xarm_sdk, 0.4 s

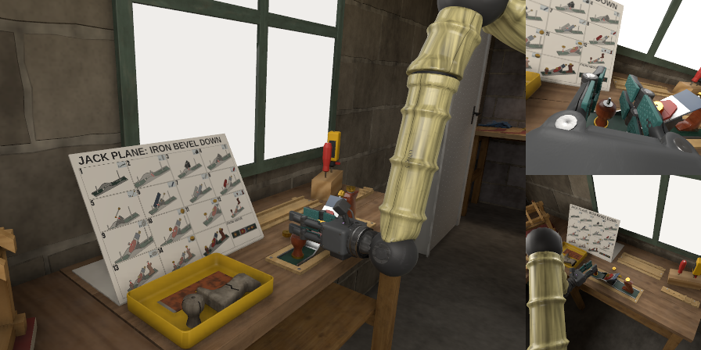R 819 -174 100, 77 -64 -5, -64 -77 0, 36. Base. Camera 773 658 426, 17 -95 -26, -98 -18 3
arm.set_servo_cartesian([819.3, -174.1, 100.3, 179.5, -87.1, -39.2])
arm.set_gripper_position(271)
base.move(0.0, 0.0, 0.0)

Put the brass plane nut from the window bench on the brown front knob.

arm.set_servo_cartesian([823.7, -170.8, 124.3, 180.0, -75.8, -39.7])
arm.set_gripper_position(333)
base.move(0.0, 0.1, 0.0)
